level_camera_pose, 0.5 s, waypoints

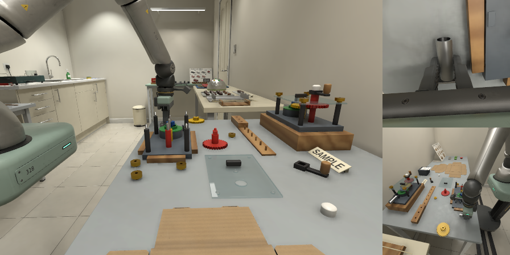R -104 214 791, -2 100 0, -6 0 -100, 21. Base. Camera 1029, 0 28 96, 100 1 0
R474553448498600500494500400021 B500500500

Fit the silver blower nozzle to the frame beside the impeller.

R477542443498600500533500406000
